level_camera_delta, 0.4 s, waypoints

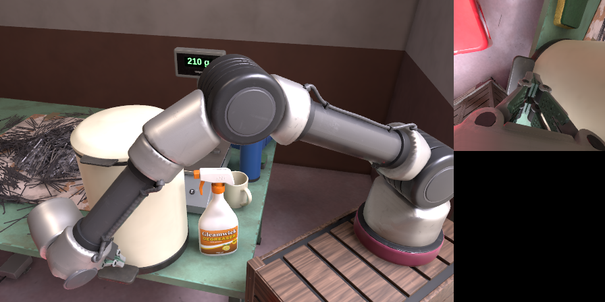R -265 638 549, 11 88 46, 20 -48 86, 0. Camera 728, 0 52 85, 100 -1 0

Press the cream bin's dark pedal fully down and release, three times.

R499532504
